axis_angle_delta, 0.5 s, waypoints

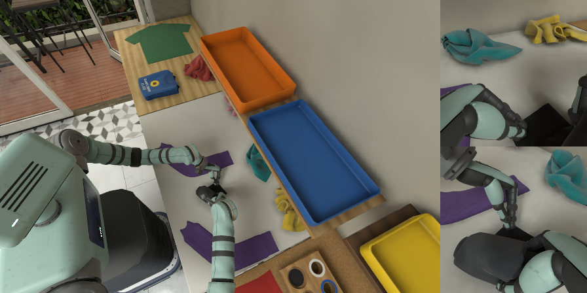R 472 -38 812, -52 29 -80, 83 40 -39, 13, tips 13 27 105, 17 52 105, 4 53 105. L 529 32 797, -13 -60 -79, -97 -8 21, 0, tips 12 -37 105, 17 -41 105, 3 -37 105. Base. Camera 403 -276 1696, 21 46 -86, 91 -40 1

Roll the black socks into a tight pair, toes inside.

right position: 0.8 0.3 0.2; rotation: -0.42 0.81 0.41 18.1; gripper: 1.1; thumb: 0.0 0.1 0.0; index: 0.0 -0.2 0.0; middle: 0.0 -0.1 -0.1
left position: 0.0 -0.1 0.0; gripper: 0.0; thumb: 0.3 -1.9 -0.7; index: -0.1 1.3 -0.6; middle: 0.1 0.5 -0.3
base: 0.0 0.0 0.0
